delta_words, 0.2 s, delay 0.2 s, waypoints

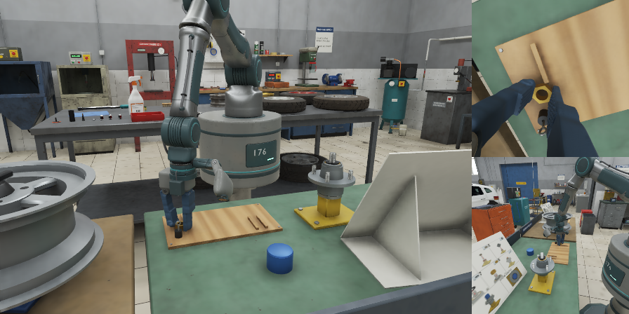R -134 396 755, 0 100 0, 95 0 -31, 26. Base. Camera 418, 0 27 96, 100 0 0

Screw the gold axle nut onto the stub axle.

R right 10 up 60 ccw 9 close 26 B499500500
